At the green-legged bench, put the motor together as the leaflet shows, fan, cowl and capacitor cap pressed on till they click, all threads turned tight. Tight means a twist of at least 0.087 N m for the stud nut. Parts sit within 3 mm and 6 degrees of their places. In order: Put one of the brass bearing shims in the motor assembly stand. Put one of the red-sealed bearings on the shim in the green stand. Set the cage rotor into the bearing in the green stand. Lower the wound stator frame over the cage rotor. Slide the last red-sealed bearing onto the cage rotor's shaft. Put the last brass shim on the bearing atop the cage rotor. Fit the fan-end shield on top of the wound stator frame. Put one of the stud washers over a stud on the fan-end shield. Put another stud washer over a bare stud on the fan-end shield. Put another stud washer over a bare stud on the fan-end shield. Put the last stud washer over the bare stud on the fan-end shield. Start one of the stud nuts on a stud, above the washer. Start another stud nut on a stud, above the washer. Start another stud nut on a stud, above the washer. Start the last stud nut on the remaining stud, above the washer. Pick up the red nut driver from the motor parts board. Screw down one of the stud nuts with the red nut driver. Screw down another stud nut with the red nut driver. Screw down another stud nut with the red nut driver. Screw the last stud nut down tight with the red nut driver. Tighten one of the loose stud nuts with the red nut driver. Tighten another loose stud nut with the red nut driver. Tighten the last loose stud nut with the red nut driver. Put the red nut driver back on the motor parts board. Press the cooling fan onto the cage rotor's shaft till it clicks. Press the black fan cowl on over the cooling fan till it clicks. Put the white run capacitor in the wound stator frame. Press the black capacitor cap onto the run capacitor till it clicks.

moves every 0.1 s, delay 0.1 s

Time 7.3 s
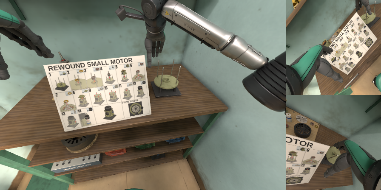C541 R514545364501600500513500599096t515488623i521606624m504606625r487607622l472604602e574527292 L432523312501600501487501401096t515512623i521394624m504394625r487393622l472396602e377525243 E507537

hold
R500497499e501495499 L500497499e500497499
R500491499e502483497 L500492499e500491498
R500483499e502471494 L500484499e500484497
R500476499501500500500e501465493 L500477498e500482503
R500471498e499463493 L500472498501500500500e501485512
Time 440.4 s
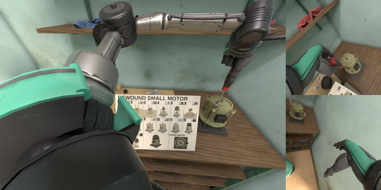C539 R609524184500600500576500565096t515488623i521606624m504606625r487607622l472604602e564535116 L593545341518598506441516421014t515474624i516434625m507455563r490457556l478458551e487506343 E557539

L500503500503520502500
L501503500502521502500
L501503500502521502500
L500503501502521502500
L500503501502521502500
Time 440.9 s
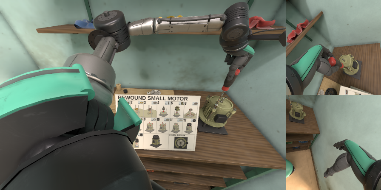C539 R609524184500600500576500565096t515488623i521606624m504606625r487607622l472604602e564535116 L593545341517598506416518448014t515474624i516434625m507455563r490457556l478458551e481510345 E557539

L501503501502520502500
L501503500502520502500
L501503501502520502500
L501503501502521502500
L500502501503521503500
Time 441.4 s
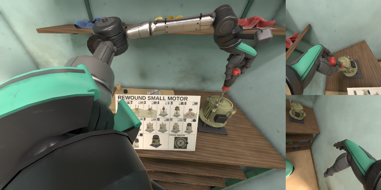C539 R609524184500600500576500565096t515488623i521606624m504606625r487607622l472604602e565535116 L593545341516599505403517482014t515474624i516434625m507455563r490457556l478458551e479514347 E557539

L500503500503521502500
L501503500502521502500
L501503501502521502500
L501503501502521503500
L501503500502518503500
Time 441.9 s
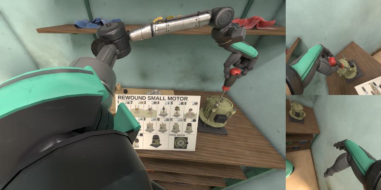C539 R609524184500600500576500565096t515488623i521606624m504606625r487607622l472604602e565535116 L593545341515599505403514522014t515474624i516434625m507455563r490457556l478458551e481517347 E557539

L501503500502515502500
L501503500501510501500
L500503501500505501500
hold
hold
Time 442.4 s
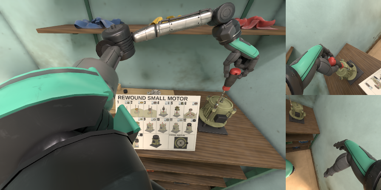C539 R609524184500600500576500565096t515488623i521606624m504606625r487607622l472604602e565535116 L593545341514599505409511540014t515474624i516434625m507455563r490457556l478458551e484519347 E557539

hold
L501504500502513502500
L501506501504527503500
L502506501506542505500
L502506501507552506500e552501487
L503505501508558507500e560495477
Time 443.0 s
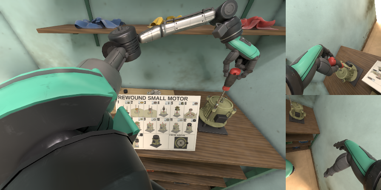C539 R609524184500600500576500565096t515488623i521606624m504606625r487607622l472604602e565535116 L593546341513599507426505567014t515474624i516434625m507455563r490457556l478458551e492520347 E557539

L502505501508558506500e563492470
L502505500507549506500
L501504500505537505500
L500502500
L500499501500501501500
